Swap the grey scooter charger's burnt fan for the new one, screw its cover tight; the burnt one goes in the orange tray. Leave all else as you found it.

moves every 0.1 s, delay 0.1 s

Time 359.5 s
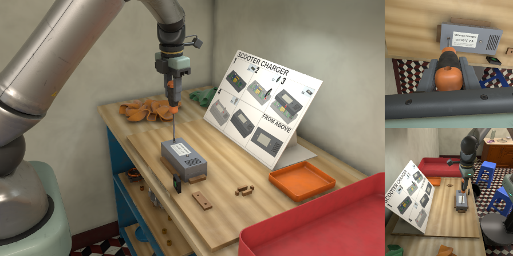C527 R486594482500600500578500437032e472506398

hold
R500504500500498500500
hold
R500503500500500500500
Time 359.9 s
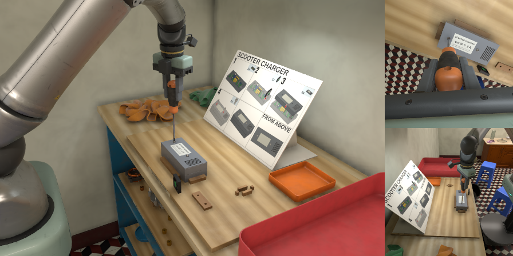C527 R486594482500600500584500445032e473507398

R500499500500505500500
R500495500500514500500
R500494500500530500500
R500497500500545500500
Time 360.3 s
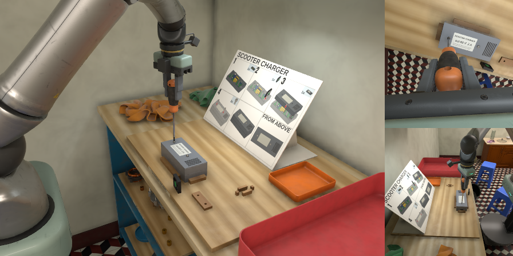C527 R486593482500600500568500426032e470505398

R500500500500552500500
R499500501500553500500
R499499500500553500500
R500499501500553499500
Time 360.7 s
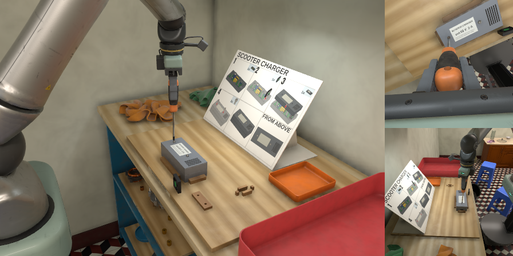C527 R486593482500600500503500400032e464501401

R500500500500553500500
R500500501500554500500
R500500500500554500500
R500500501500553500500
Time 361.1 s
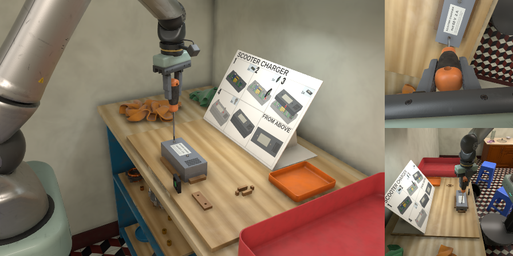C527 R486593483500600500429500430032e457498405

R500499501500553500500e491497506
R500500501500553500500
R500500500500554500500
R500500500500553500500
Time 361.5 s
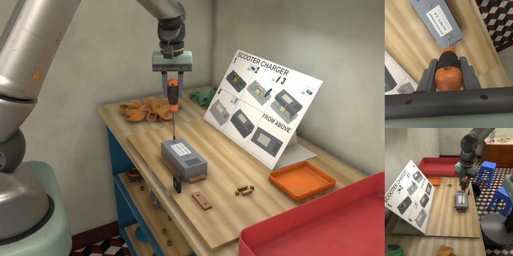C527 R486593483500600500401500515032e451496409

R501500500500553500500
R501500500500553500500
R500500500500553500500
R500500500500554500500
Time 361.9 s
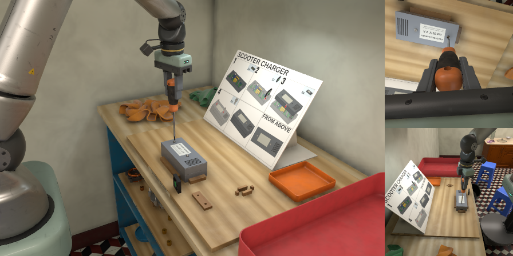C527 R486593483500600500435500576032e448495411

R501499500500554500500
R501499500500553500500
R500500499500553500500
R500500499500554500500
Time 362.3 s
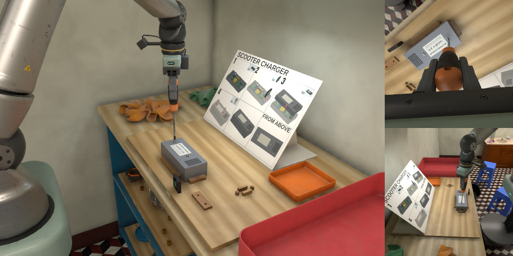C527 R486593483500600500512500599032e443494414

R500500499501554500500
R500500500500553500500
R500500499500553500500
R500500500500553499500
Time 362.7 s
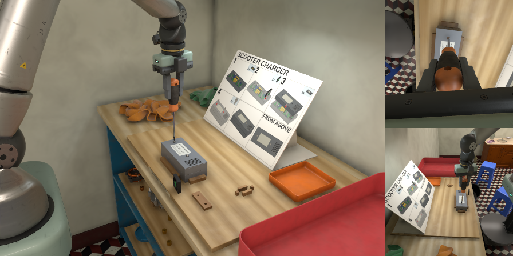C527 R486593483500600500581500559032e440494416

R499500499500553500500
R500500500500553500500e495500504
R500500500500554500500
R500500499500550500500
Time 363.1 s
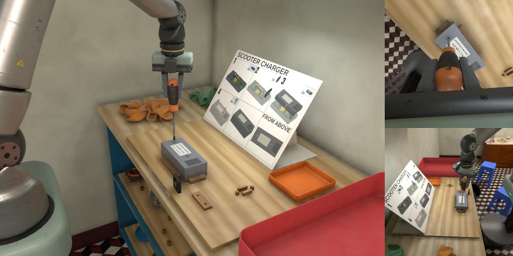C527 R486593482500600500595500470032e435494419

R499500500500530500500
R500500500500510500500
R500500500500502500500
hold
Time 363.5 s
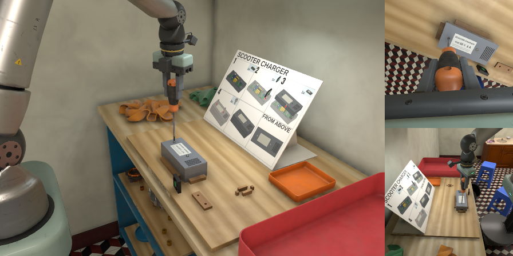C527 R486593482500600500584500445032e434494420

hold
R500503499
R500507499500496500500
R500505500500477500500
R500503500500456500500
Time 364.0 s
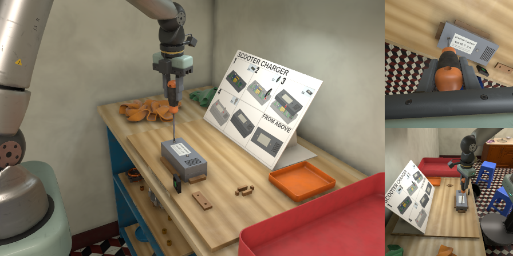C527 R486594482500600500585500447032e434494420

R501503500500447500500
R501503500500445500500
R501503500500445500500
R501503501500445500500
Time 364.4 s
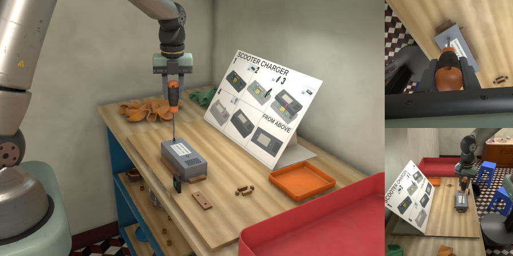C527 R486594482500600500598500519032e438494418

R501503501500445499500
R500503501500445499500
R501503500500445500500
R501503501500445500500
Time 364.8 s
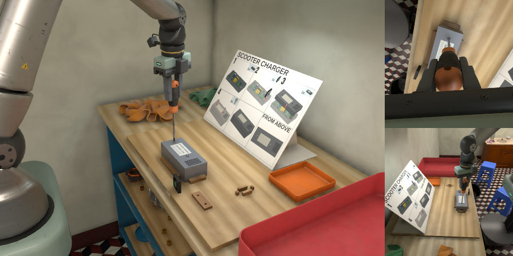C527 R486594483500600500543500590032e442494415

R500503501501445499500
R500503501501445499500
R501503501501444500500
R501503501501445500500
